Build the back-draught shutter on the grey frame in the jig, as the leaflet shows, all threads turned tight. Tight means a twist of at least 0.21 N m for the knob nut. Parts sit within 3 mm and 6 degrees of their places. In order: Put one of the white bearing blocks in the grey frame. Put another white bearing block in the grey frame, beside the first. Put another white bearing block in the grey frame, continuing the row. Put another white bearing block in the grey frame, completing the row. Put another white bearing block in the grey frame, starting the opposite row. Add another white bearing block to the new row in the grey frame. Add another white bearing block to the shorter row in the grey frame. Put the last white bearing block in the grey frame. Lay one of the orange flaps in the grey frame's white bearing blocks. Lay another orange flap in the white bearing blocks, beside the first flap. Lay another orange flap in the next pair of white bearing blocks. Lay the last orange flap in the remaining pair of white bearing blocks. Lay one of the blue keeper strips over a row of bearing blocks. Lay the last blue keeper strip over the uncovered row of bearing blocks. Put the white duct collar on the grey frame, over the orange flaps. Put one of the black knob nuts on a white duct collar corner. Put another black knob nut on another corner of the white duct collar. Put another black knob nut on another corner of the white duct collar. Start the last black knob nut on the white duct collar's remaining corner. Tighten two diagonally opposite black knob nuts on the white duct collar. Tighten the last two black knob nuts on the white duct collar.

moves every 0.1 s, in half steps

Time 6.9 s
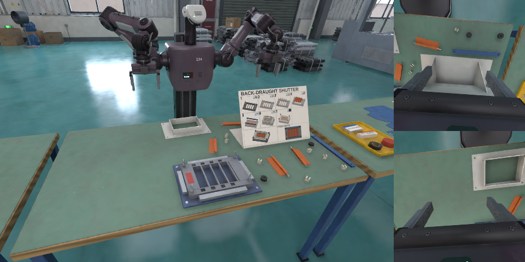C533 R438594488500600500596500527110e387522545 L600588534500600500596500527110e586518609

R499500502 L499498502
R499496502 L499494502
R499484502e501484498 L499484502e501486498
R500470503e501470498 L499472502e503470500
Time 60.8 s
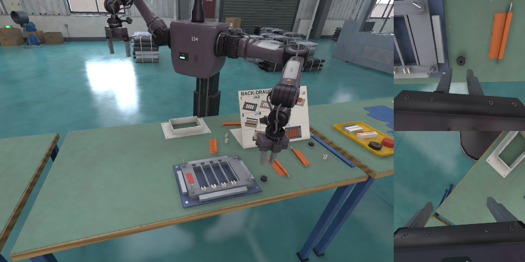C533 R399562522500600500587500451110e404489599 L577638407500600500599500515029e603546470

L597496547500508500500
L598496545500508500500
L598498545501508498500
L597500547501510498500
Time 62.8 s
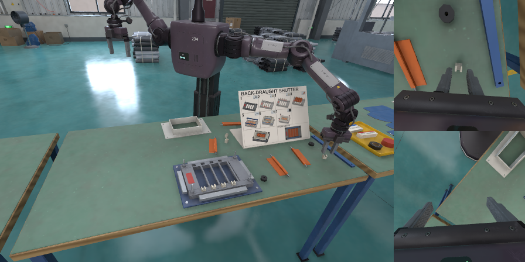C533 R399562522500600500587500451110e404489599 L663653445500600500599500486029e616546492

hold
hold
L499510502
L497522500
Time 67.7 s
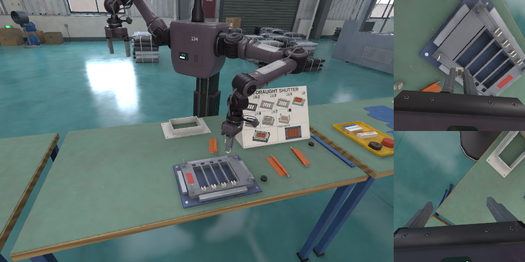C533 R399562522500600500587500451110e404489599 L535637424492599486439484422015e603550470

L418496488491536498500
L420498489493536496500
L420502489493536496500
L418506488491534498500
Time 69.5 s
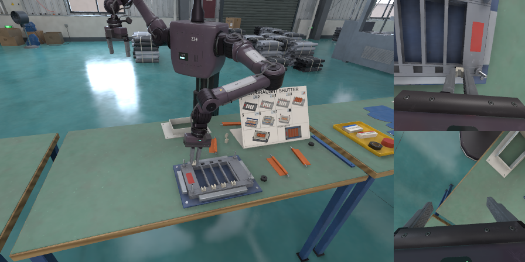C533 R399562522500600500587500451110e404489599 L499650418488597477405482475015e576561452

L499502502
L500506503
L502506504
L505504507
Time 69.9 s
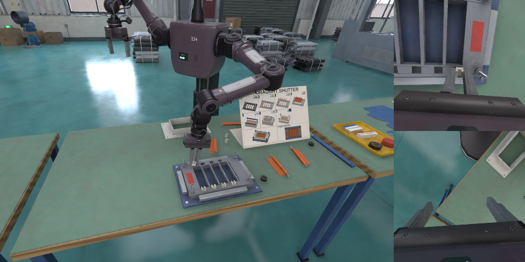C533 R399562522500600500587500451110e404489599 L499652418488597477405482475015e576562452

L506504508
L505504507
L503504505
L500504503503500500500
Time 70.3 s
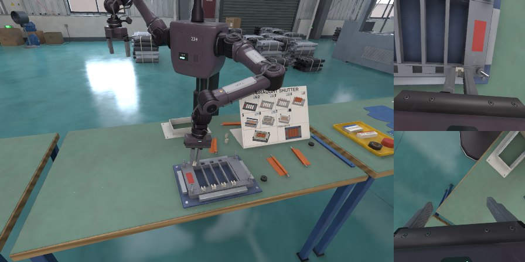C533 R399562522500600500587500451110e404489599 L500652418488597477405482475015e577562452

L500506500514500493500
L500506500525500487500
L498508499529500485500
L498506499527500484500
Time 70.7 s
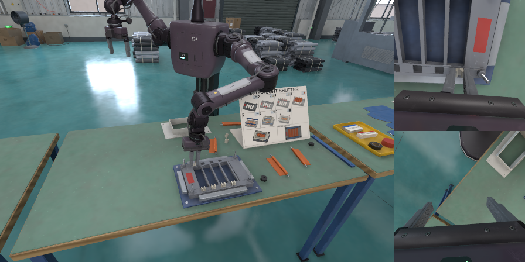C533 R399562523500600500587500451110e404489599 L499653418496600493404494473015e568563449

L498504499516500490500
hold
hold
L500502500499500502514
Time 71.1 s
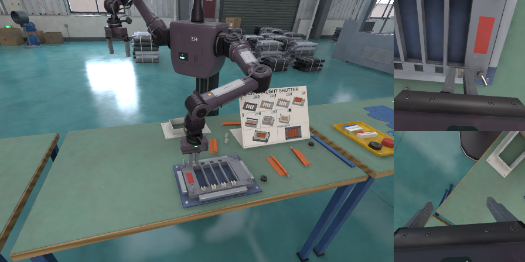C533 R399562523500600500587500451110e404489599 L499654418500600500404500473015e563563447

hold
hold
hold
hold
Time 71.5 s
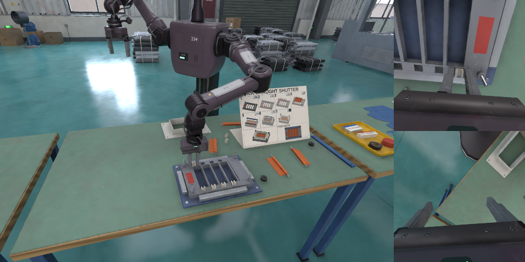C533 R399562523500600500587500451110e404489599 L499654418500600500404500473029e563563447

L502500501
L502496501
L502482501e497480495
L503464503e501464493
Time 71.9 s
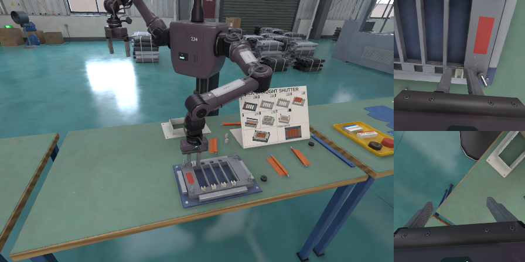C533 R399562522500600500587500451110e404489599 L499653418500600500404500473029e563561447

L513446503500498500500e512454495
L532440506500494500500e525446498
L562454508500490500500e550446509
L590474512500488500500e573460523
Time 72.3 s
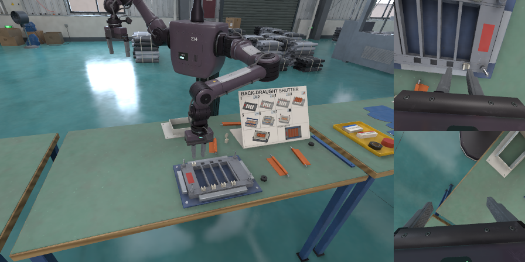C533 R399562522500600500587500451110e404489599 L506642419500600500405500469029e570550447

L603488515500486500500e583478535
L606494515500486500500
L605496514501488498500
L603498515503488500500
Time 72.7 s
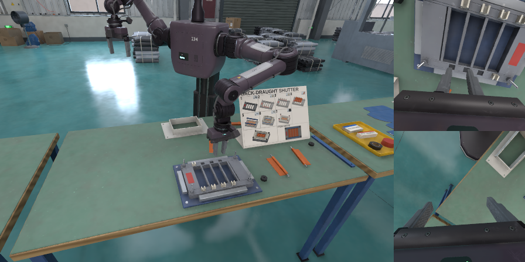C533 R399562522500600500587500451110e404489599 L529640421500600500409500459029e589547457

L603498515500488500500
L603498515500488500500
L600498515500488500500
L602500514500486500500
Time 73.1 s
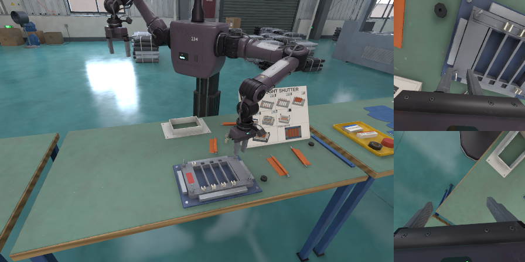C533 R399562522500600500587500451110e404489599 L552640424500600500413500451029e604547471

L597508513501488498500
L587516512501488498500
L557524510498492499500
L527526505498494499500
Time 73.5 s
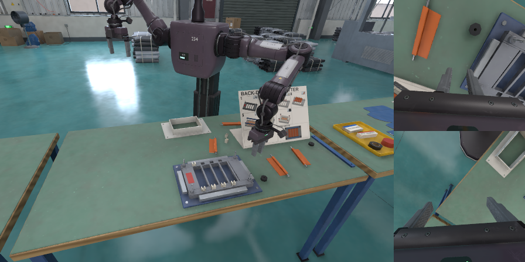C533 R400562522500600500587500451110e404489599 L571644426500600500417500444029e611546481

L507516504
hold
hold
hold
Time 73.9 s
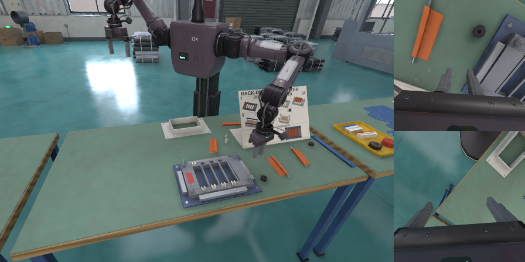C533 R399562522500600500587500451110e404489599 L571646427500600500418500442029e611546481

hold
B501494503
B502484508
B503472515
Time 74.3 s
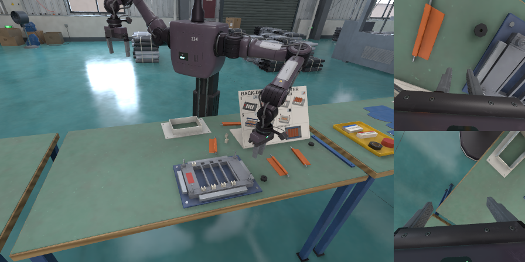C533 R398561522499600500588501452110e401489599 L571646428500600500419500441029e609546483

B504461520
B505453524
B505446528
B506442531
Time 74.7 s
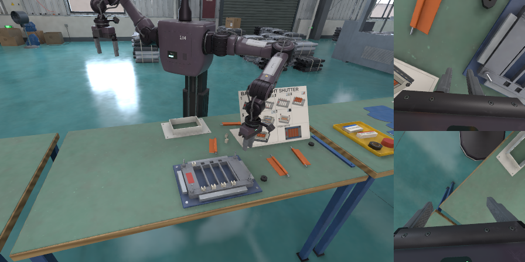C533 R381562523500600500591500458110e380489599 L561646441501600500423500436029e596546499

B507439532
B508439532
B507441531
B506444530
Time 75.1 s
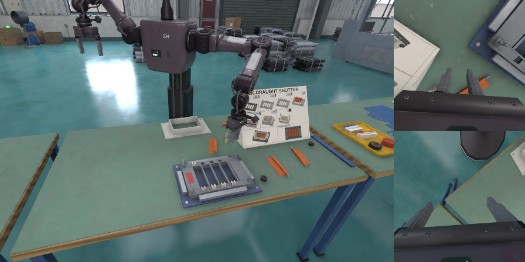C533 R360562520500600500595500468110e352489596 L547646458500600500430500428029e576546518

B506450527
B505458522
B503467517
B502478512
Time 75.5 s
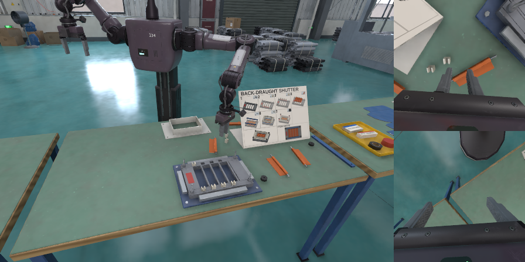C533 R345562518500600500597500474110e331489593 L536645468501600500436501424029e561546531

B501489506
hold
hold
hold
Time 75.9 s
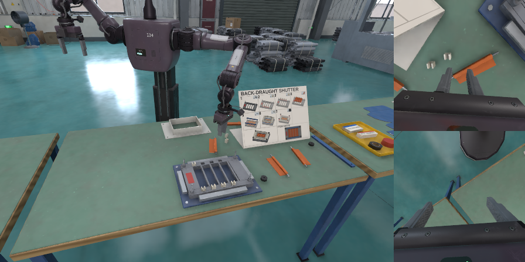C533 R344562517500600500597500475110e329489592 L535646470500600500436500423029e559546532

hold
hold
L496496502
hold
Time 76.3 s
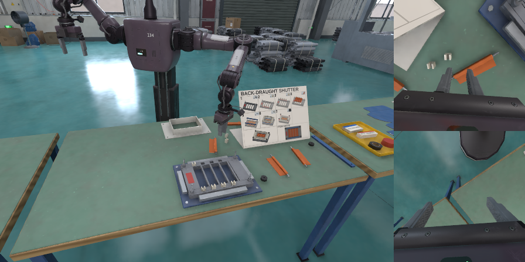C533 R344562517500600500597500475110e329489592 L535646470500600500436500423029e559546532

hold
L502500504
L509500511500496500500
L520502517498494499500
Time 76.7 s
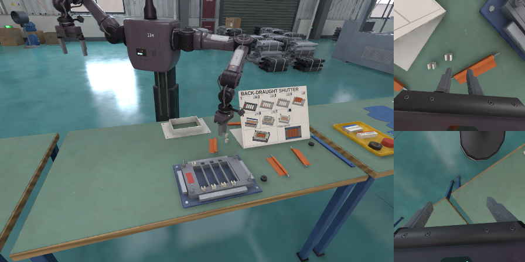C533 R344562517500600500597500475110e329489592 L536646470500600500437501422029e559546533

L527506521492494488500
L531512519484494478500
L524520512481492476500
L515524505483492474500
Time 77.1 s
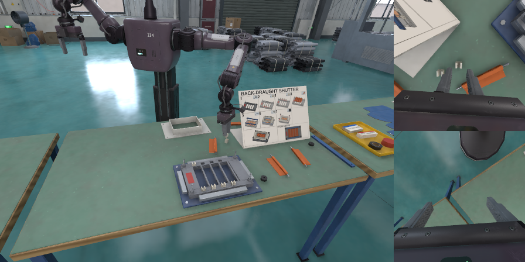C533 R344562517500600500597500475110e329489592 L542649474513599491442501419029e560545539

L507520501486496480500
L501512498489498488500
hold
L499500502497500497500
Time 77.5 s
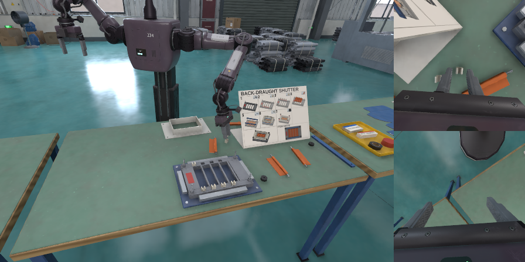C533 R344562517500600500597500475110e329489592 L543653473524596484444500417029e560546538

L500498503498500499500
hold
L499498502
hold
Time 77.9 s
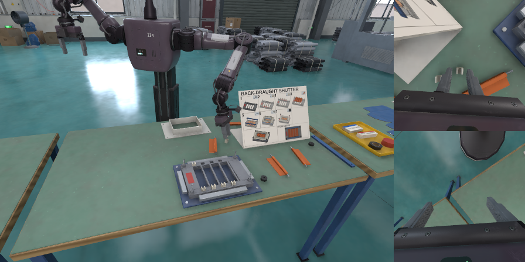C533 R344562517500600500597500475110e329489592 L543653473524596484444500417029e560545538

L499500502
L500500500
hold
hold
hold
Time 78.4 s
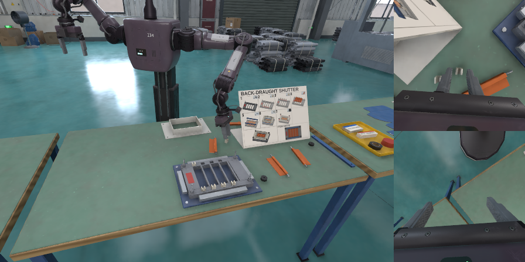C533 R344562517500600500597500475110e329489592 L543653473524596484444500417029e560546538

L499510504
L497522503
L497526503
L499522502
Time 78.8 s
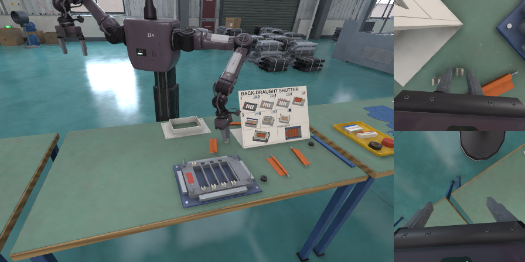C533 R344562517500600500597500475110e329489592 L543658473524596484444500417029e560546536

L500512503
hold
hold
L499498502
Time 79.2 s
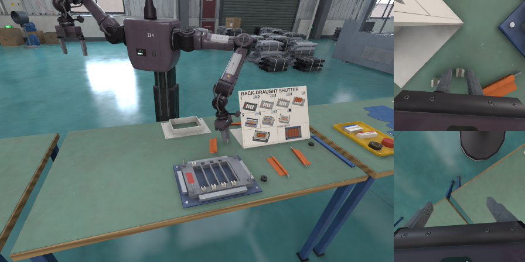C533 R344562517500600500597500475110e329489592 L543659473524596484444500417029e560546535

L499498502500500500471
hold
hold
L499498502
hold
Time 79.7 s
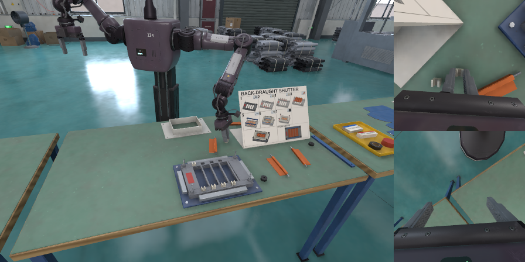C533 R344562517500600500597500475110e329489592 L543659473524596484444500417015e560546535

hold
L499496502
L497484500502502501500
L494470498505504504500
L482458482509512508500
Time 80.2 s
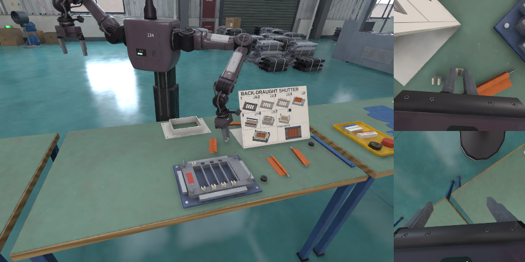C533 R344562517500600500597500475110e329489592 L542655473522597486441501419015e560546536

L467452461514520512500
L455460442517524514500
L450472433515526516500
L446480427507526517500
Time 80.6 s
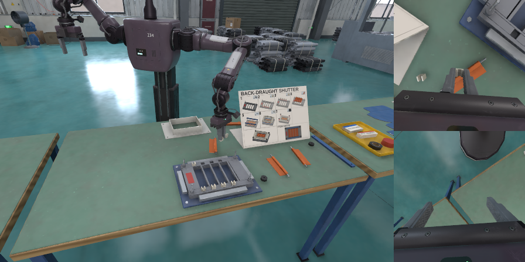C533 R344562517500600500597500475110e329489592 L532647459508599493427502432015e557547526

L448484429494526516500
L451488428482524511500
L455490430476524506500
L454492428473524501500e486498470
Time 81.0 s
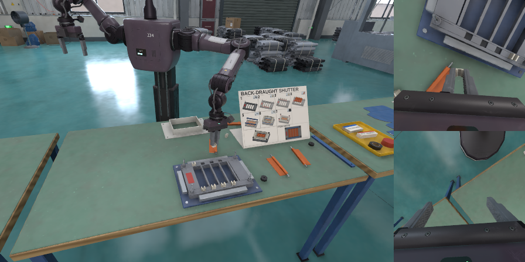C533 R344562517500600500597500475110e329489592 L522645443499598480416489448015e554548518

L456492428473522498500
L456492425473520495500
L458498429473520495500
L461508438473520495500
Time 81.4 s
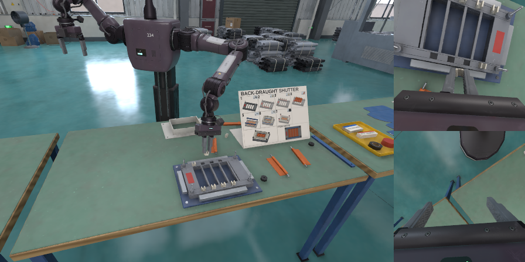C533 R344562517500600500597500475110e329489592 L512645426498592461408483465015e550549512

L468518448474518493500
L481524470481512494500
L492524491491506498500
L500514500496502499500
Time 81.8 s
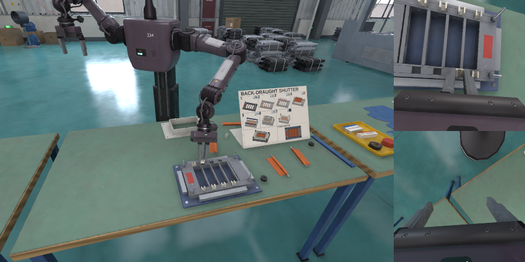C533 R344562517500600500597500475110e329489592 L509650420497587451405482474015e548551509

hold
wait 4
L500498503
hold
hold
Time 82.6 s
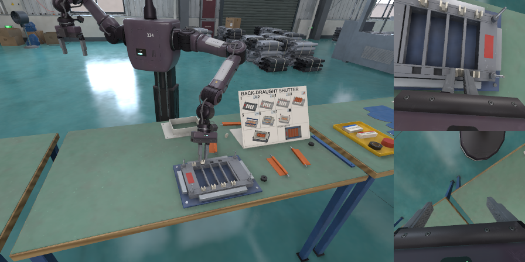C533 R344562517500600500597500475110e328489592 L509650420497587451405482474015e548552509

L500496506500502500500
L502496507500504500500
L502500504
L500504503
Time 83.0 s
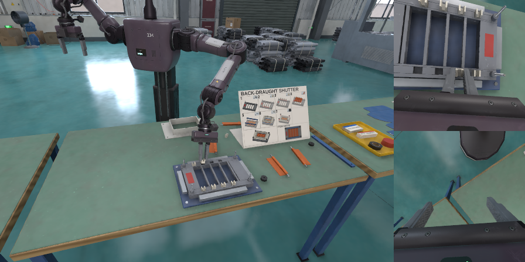C533 R344562517500600500597500475110e329489592 L509650421496587451405482476015e548552510

L500506506
L503504508
L503502508
L502500507
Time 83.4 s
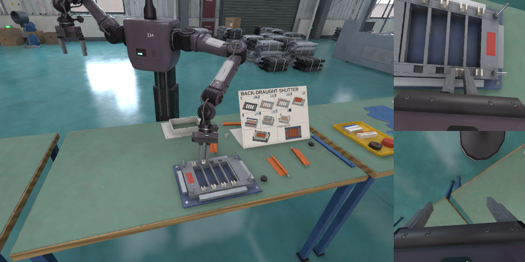C533 R344562517500600500597500475110e329489592 L510651421496587451405482476015e549552510

L502502507500500500500
L500504506503500500500
L500508503514500493500
L499508502526500485500
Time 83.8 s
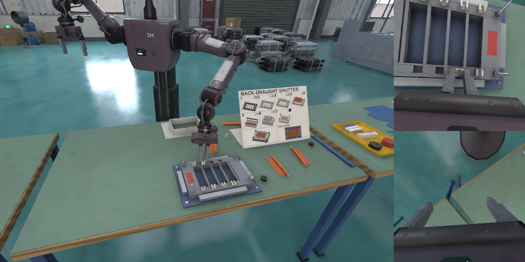C533 R344562517500600500597500475110e328489592 L510652421498590456404486475015e547552508

L500508500528500482500
L498506499527500484500
L499500502516500490500
L500498503
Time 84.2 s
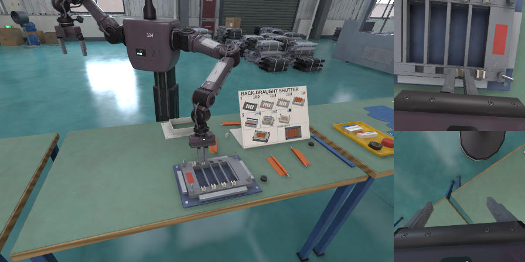C533 R344562517500600500597500475110e328489592 L509653421508596472403500474015e539553498

L500498503500500500500
hold
hold
L500498503500500500514
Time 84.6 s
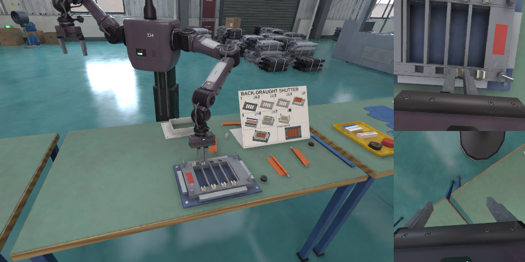C533 R344562517500600500597500475110e328489593 L509653421507596472403500474015e538553498

hold
hold
hold
hold
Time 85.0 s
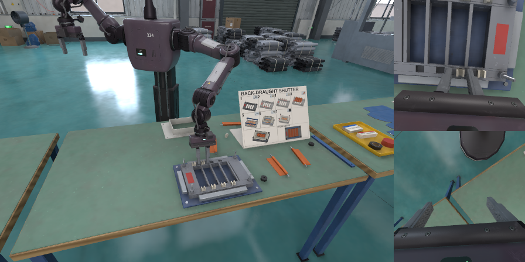C533 R344562517500600500597500475110e328489593 L510654421507596472403500474029e539553498

hold
L497494500
L499484504
L504472514501504498500
L513466543507510498500
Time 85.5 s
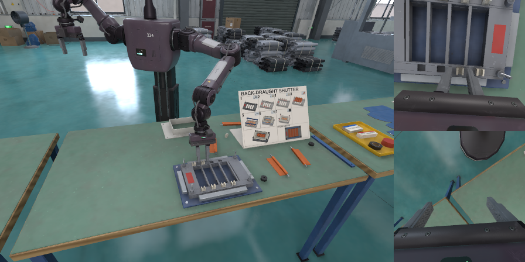C533 R344562517500600500597500475110e329489592 L510650422507596472403500475029e540551499

L521468574510516498500
L527474594510518498500
L529482601511516499500
L530488603513514500500
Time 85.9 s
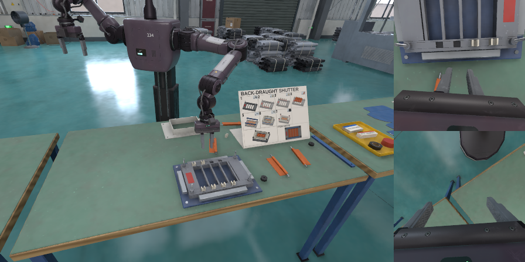C533 R344562517500600500597500475110e328489592 L515645441506597478401503487029e550548512

L530492603513514500500
L529492601511514499500
L530492603513512500500
L530494603511510502500
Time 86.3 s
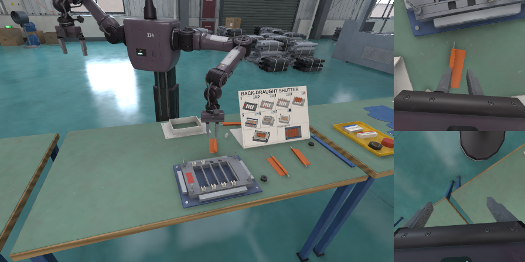C533 R344562517500600500597500475110e329489592 L522643463504599487400504498029e558546529

Re503498497 L532496604511508502500e519498582
L532496604511508502500e513502586
L532498601511506502500e509500584
L533500602511504502500
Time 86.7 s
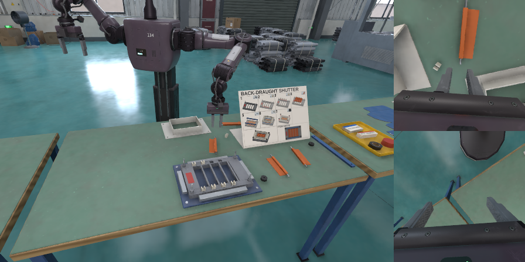C533 R344562517500600500597500475110e329489592 L530643486502600495400502504029e561546549

L534502601510504503500
L536502599506504502500e490486594
L536502599504504501500e482484598
L540504598e473478598
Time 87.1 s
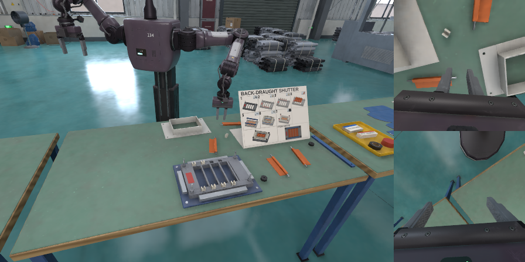C533 R344562517500600500597500475110e329489592 L538643508500600500400500507029e559543571

L547504593e465478596
L553504588e460474589
L560504583e462458565
L570502579e470432535
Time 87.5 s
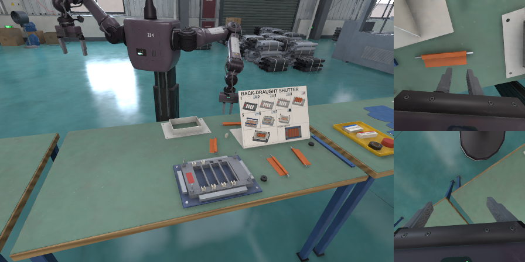C533 R344562517500600500597500475110e329489592 L549644527500600500400500508029e551536589

L574502574e478420507
L580502566e486422485
L585500560e495434469
L589500553498500499500e502446454
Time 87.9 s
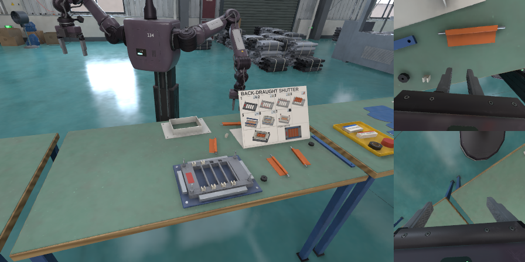C533 R344562517500600500597500475110e329489592 L567645542500600501400500508029e548519587

L589506550e511460444
L586516548e517488449
L577526543
L550530527
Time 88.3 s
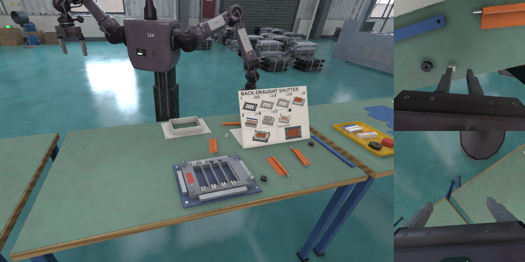C533 R344562517500600500597500475110e329489592 L586649552500600500400500508029e551516577

L522528514
L505516507
hold
hold
